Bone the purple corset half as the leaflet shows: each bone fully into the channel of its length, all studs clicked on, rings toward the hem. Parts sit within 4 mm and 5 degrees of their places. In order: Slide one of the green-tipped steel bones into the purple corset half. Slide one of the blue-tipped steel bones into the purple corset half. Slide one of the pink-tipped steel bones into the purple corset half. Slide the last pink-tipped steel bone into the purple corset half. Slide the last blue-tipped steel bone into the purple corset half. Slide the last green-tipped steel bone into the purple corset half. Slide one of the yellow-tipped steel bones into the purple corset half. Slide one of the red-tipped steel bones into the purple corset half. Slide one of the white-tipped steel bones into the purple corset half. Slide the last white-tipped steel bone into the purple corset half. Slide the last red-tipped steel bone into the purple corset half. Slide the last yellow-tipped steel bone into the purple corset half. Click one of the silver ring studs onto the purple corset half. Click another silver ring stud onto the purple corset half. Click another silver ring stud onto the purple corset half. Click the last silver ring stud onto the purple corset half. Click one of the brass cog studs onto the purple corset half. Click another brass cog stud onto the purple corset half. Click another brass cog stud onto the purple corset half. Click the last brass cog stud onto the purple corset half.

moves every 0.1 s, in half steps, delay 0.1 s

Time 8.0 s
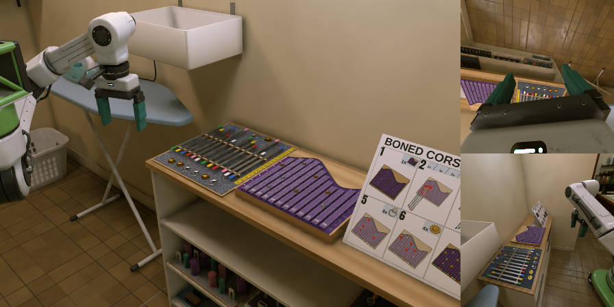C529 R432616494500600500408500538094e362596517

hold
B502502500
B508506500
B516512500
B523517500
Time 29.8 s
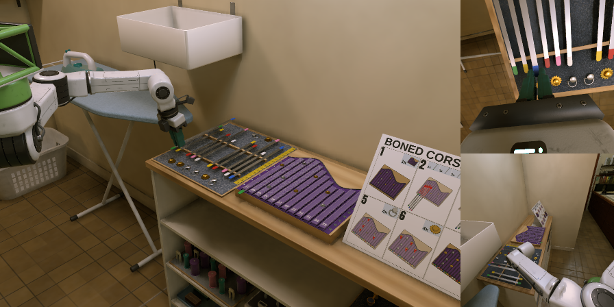C529 R453678585517597517572500431010e363612557

R503498450
R507498422
R507498403
R507496391e509488501
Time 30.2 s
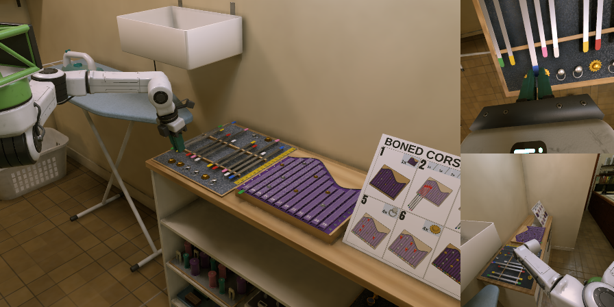C529 R454678570517597517572500431010e362610557

R508498387e518486502
R509498385e529486502
R509498385
R508498387
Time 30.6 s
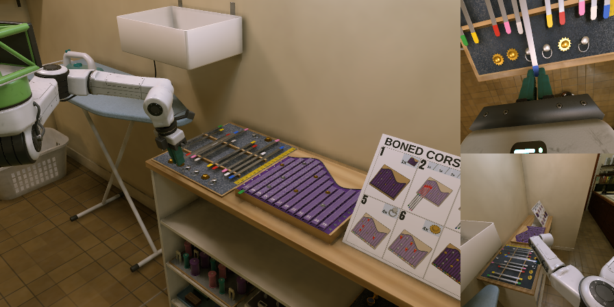C529 R455678550517597517572500431010e365607557

R510496388499500502500
R510496388e564494500
R508498387e573494497
R508498387e580498494
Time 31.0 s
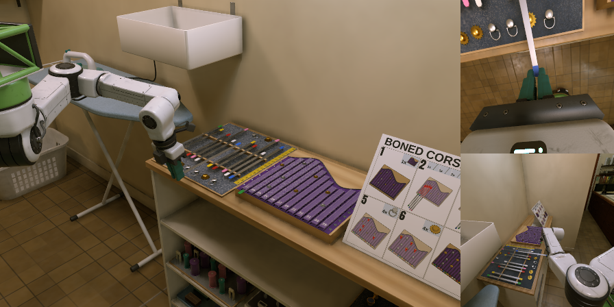C529 R457677523516597517572500431010e380606557

R509496385e586504491
R509496385e599508482
R508498387e606504475
R510498388
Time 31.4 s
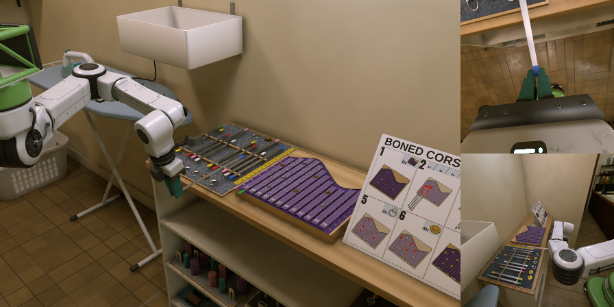C529 R459677502516597517572500431010e394607555

R510498388
R509498385497500501500
R508498387
R508502394
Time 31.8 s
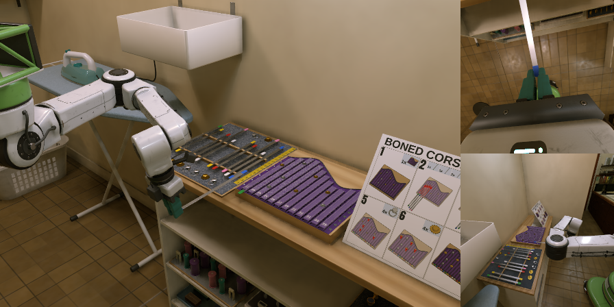C529 R461676475515597516573500431010e424610543

R508508405e592512430
R505526437e560516446
R500542469
R501540491
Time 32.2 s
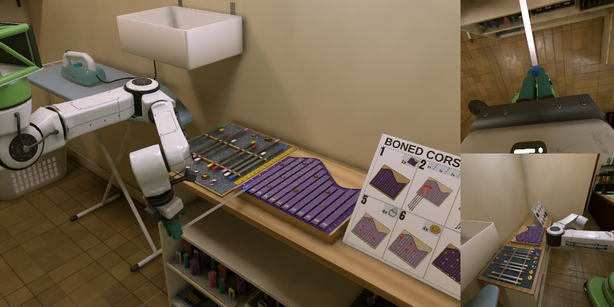C529 R462681461515597516573500431010e438614532

R501526498
R500512500
hold
hold
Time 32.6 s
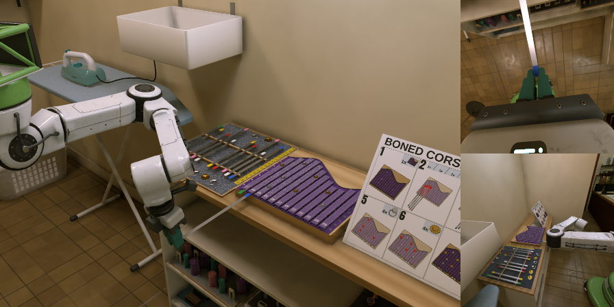C529 R462685461516597516573500431010e438616532

hold
R501500503499502502500
R506500506
R510500511
R514498516
R515498517
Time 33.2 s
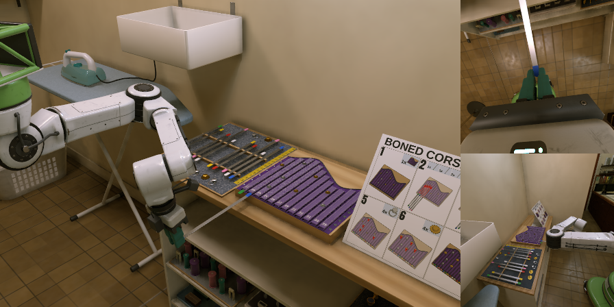C529 R463685462515598516572500431010e437616533

R512500510
R505500503
hold
hold
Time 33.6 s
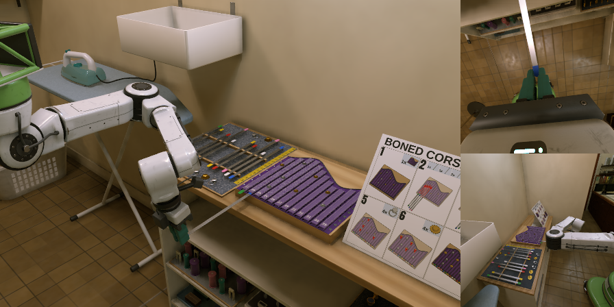C529 R465685464515598516572500431010e435616534

R511498512501500498500
R527498529
R546500548
R557500560
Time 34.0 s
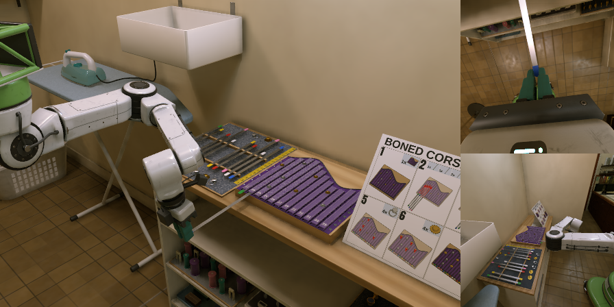C529 R469685468515598516572500431010e434615536

R565498569e473486521
R568498572
R570500573
R568500572
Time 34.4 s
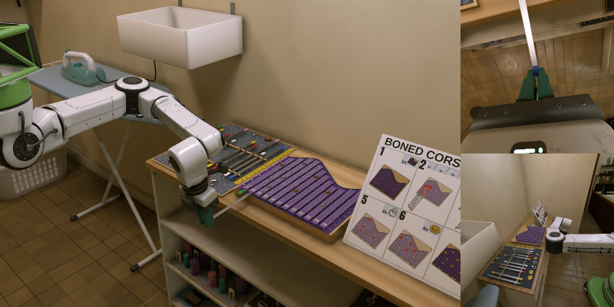C529 R483685483515598516572500431010e428613540

R568498572
R568498572e496496502
R568498572
R563500566
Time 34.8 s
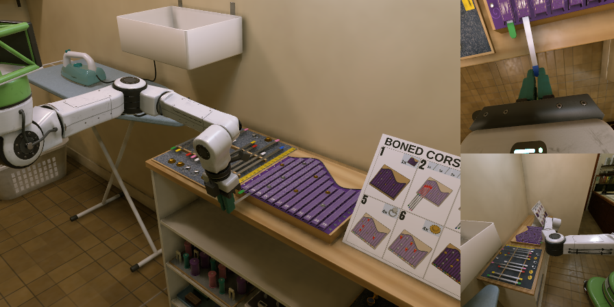C529 R497685498515598516572500431010e426614542

R548502552
R534498536
R522498521
R515498514
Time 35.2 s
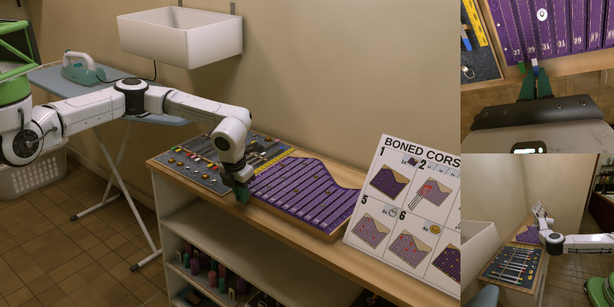C529 R507685509515598516572500431010e428615540

hold
R502500501500500500510
R500500500500500500505
hold
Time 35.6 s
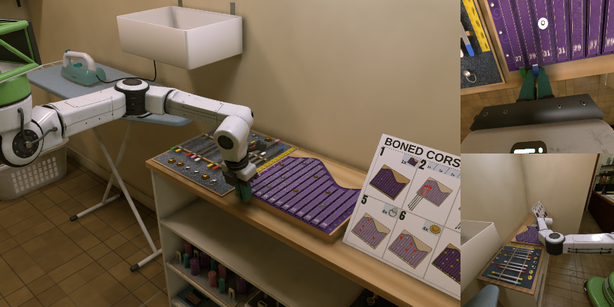C529 R508685510515598516572500431014e428615540

hold
hold
hold
hold
